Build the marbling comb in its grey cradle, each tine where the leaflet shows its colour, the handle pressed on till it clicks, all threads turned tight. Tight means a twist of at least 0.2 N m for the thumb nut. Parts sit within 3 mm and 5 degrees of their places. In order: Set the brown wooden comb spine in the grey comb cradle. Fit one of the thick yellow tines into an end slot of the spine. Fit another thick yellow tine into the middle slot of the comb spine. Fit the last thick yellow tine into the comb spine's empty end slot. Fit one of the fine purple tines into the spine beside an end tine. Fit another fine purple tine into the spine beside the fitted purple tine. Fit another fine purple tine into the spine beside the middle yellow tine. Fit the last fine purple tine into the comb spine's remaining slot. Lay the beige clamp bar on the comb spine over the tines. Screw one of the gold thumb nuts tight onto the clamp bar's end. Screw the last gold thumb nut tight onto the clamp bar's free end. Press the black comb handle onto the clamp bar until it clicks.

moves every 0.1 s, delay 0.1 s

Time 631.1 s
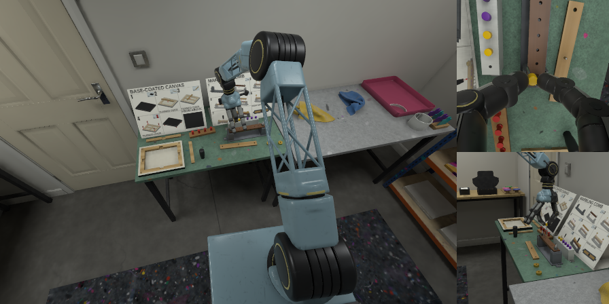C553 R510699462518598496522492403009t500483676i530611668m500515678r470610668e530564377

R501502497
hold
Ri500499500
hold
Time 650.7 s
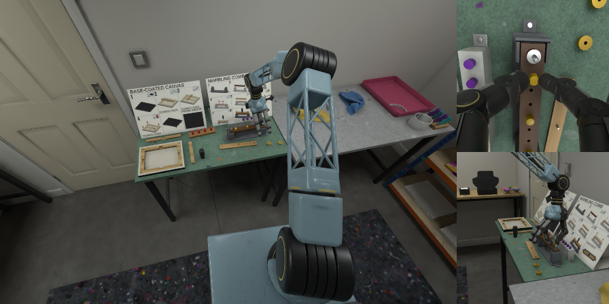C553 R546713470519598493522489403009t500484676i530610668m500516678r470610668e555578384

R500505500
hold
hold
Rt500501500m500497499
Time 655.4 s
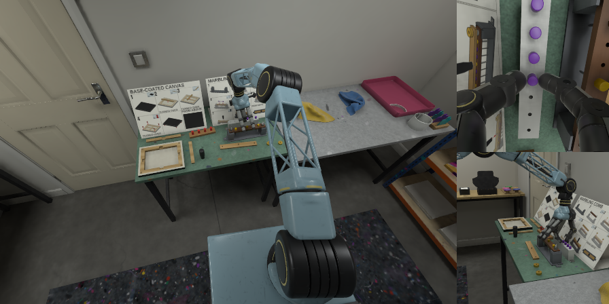C553 R524718486519598496522492403013t500480677i530624657m500517679r470623659e540598391

Rt500507499m500499499
Rt500507499
Rt500503499i500499501m500493498r500501499
Rt500504498i500494505m500488496r500498502
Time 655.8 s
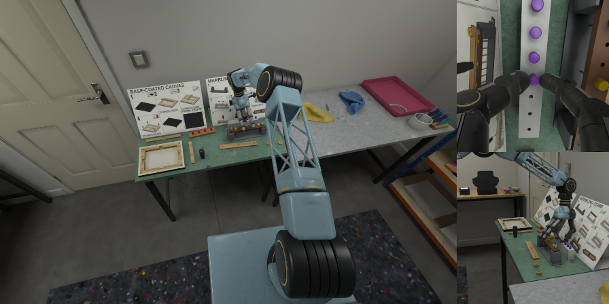C553 R524718486519598496522492403009t500485676i530624657m500518679r470623659e540597391

Ri500493506r500494505
Rt500505498i500492506r500492506
Ri500492506r500493505
Ri500492506r500496503
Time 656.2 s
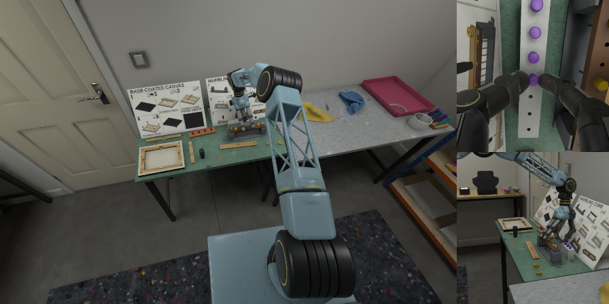C553 R524718486519598496522492403009t500484676i530617663m500516679r470614666e540597391

Ri500492505
R500501500i500492505r500502498
R500499500i500493504
R500492500i500492504
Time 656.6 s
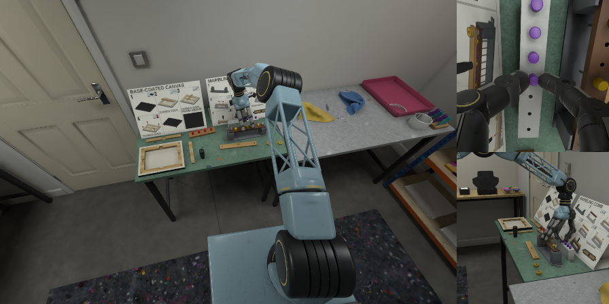C553 R524718486519598496522492403008t500484676i530607670m500516679r470608670e540597390

R500482500t500505498i500495503m500491496
R500473499t500504499i500500501m500493498r500507495
R500469498i500505498r500509494
R497469494i500506497r500510493
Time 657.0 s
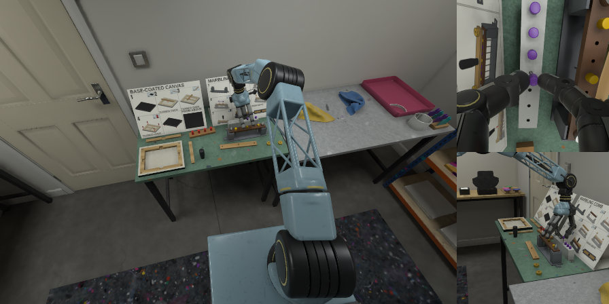C553 R524709486519598496523492403008t500484676i530603672m500516679r470606671e541590389

R493475486i500505497
R489483475
R485490465i500504497r500504497
R484495461
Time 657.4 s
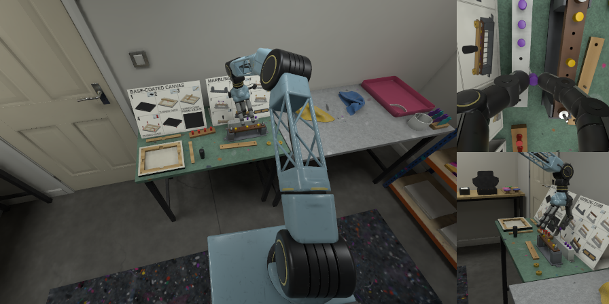C553 R520699476519598497523492403008t500484677i530609669m500516679r470614666e541576383

R487499463
R493501471i500499500m500493497
R499502480499500500500t500505498i500498501m500492497r500499500
R501502489t500504498i500497502m500493497
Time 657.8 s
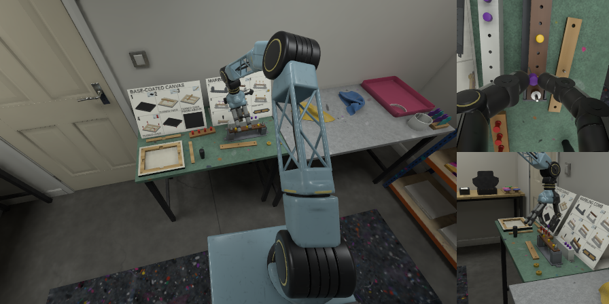C553 R516699464519598497523492403008t500484677i530610668m500516679r470616664e540566379

Ri500499501
Rr500496503
R501501500499500500500i500501499r500495503
hold
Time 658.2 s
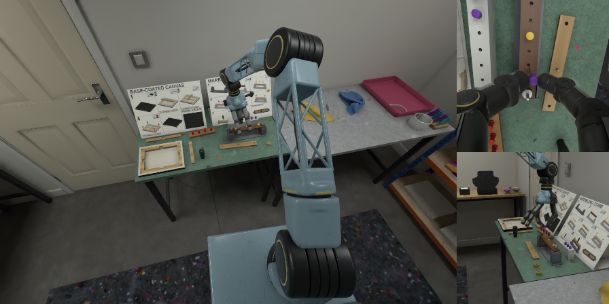C553 R516699462519598496523492403008t500484676i530609669m500515679r470613666e541566378

R500501500
R500502501
hold
R501504502
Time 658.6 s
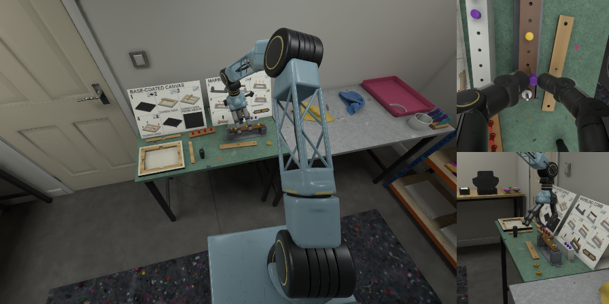C553 R517699463519598495523491403008t500484676i530610668m500515679r470609668e541566379

R502505502
R501506501
R501507500
R500510500
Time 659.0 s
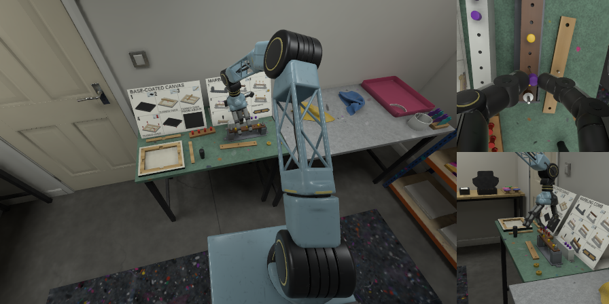C553 R517701463519598495523491403008t500484676i530610668m500515679r470609668e541568379

R500514500
R500517500
R500521499
R500521500
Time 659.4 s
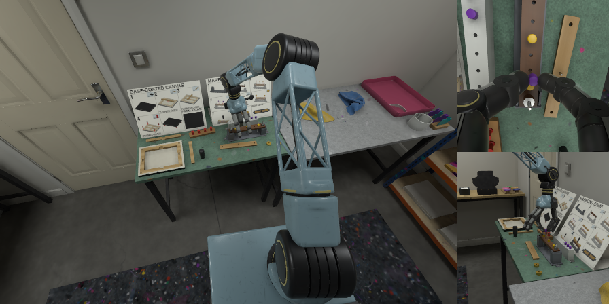C553 R517707463519598495523491403008t500484676i530610668m500515679r470609668e540572381

R500519500
R501515500
R501511499
R500505500
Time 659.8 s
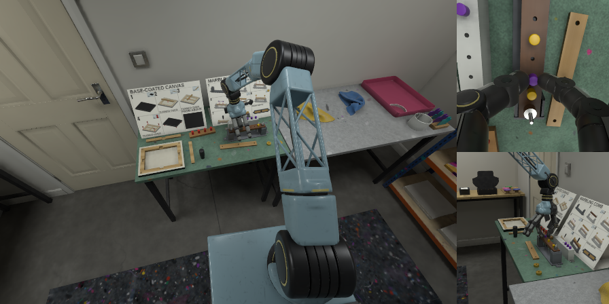C553 R517714463519598495523491403008t500484676i530610668m500515678r470609668e540576383

hold
hold
Rt500502499m500497499
Rt500499500m500499500
Rm500501500
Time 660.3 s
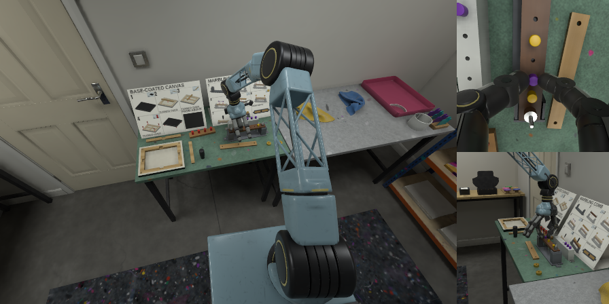C553 R517714463519598496523491403009t500483676i530610668m500516678r470609668e540576383

Rt500499500
Rt500499500m500502500
Rt500499500m500502500
Rt500494500i500501499m500506500r500501499
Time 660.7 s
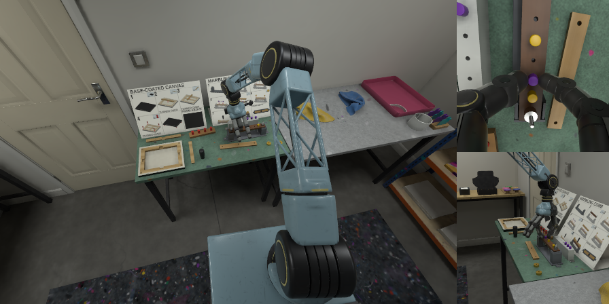C553 R517715463519598496523491403011t500482676i530610668m500517678r470609668e540576383

Rt500493500i500508495m500507500r500508495
R500502500t500492499i500511492r500510493
Ri500511492m500501500r500510493
R500498500t500499500i500507494m500499500r500508494
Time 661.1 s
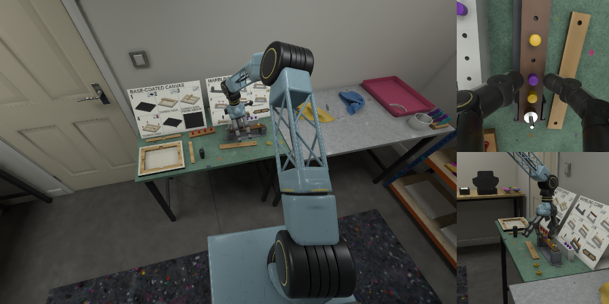C553 R517715463519598496523491403024t500475676i530619661m500523678r470618662e540576383

R501492501t500501500i500505496r500506495
R503488505t500502500m500499500
R507488512t500502500
R513493522
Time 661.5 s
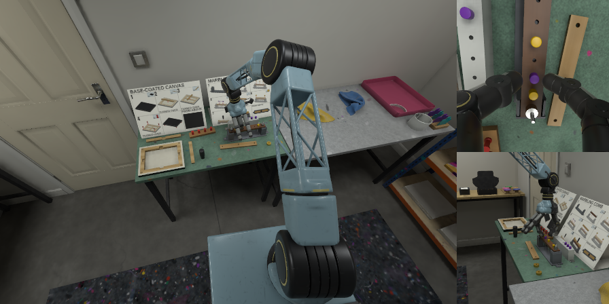C553 R518710466519598496523491403022t500476676i530625657m500521678r470624657e541575383

R519499532
R522504538
R522506539
R519506533
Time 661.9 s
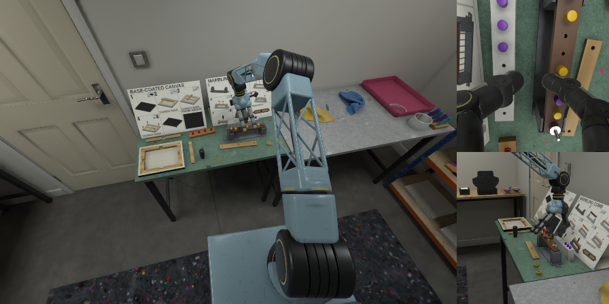C553 R528711482519598495523490403021t500477676i530624657m500521678r470624657e544587388

R514505524501501500500
R508503515
hold
hold
